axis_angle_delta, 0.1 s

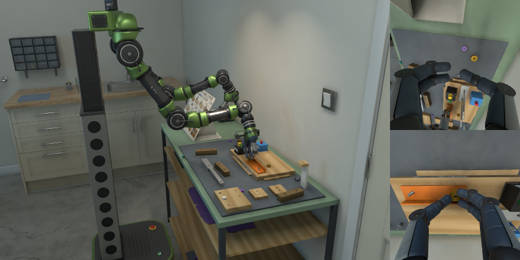R 625 -349 74, 0 -2 -100, -8 100 -2, 10, tips 0 -15 145, 12 12 146, -12 12 146. L 646 14 179, -15 0 -99, 99 1 -15, 15, tips 0 16 130, 12 -15 131, -12 -16 130. Base. Camera -39 -1781 778, 24 91 -34, 96 -27 -3

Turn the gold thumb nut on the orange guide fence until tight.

right position: -0.2 0.0 -0.7; rotation: 0.00 0.00 -1.00 21.0; gripper: 0.5; thumb: 0.0 0.2 -0.1; index: 0.0 -0.2 -0.1; middle: 0.0 -0.2 -0.1
left position: -0.1 0.0 0.0; gripper: 1.5; thumb: 0.0 0.0 0.0; index: 0.0 -0.1 0.0; middle: 0.0 0.0 0.0
base: 0.0 0.0 0.0
